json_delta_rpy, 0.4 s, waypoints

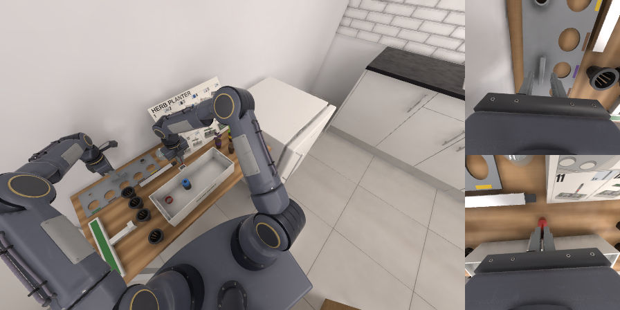R 540 -34 74, 0 0 -100, 29 -96 0, 5. L 640 269 55, 0 0 -100, -97 -26 0, 34. Base. Camera 38 -36 710, 51 -30 -81, -50 -86 0

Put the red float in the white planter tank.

{"right": {"position": {"x": -12.4, "y": 14.7, "z": 83.4}, "grip": 0.00}, "base": {"forward": 0.0, "left": -0.1, "turn_left": 0.0}}
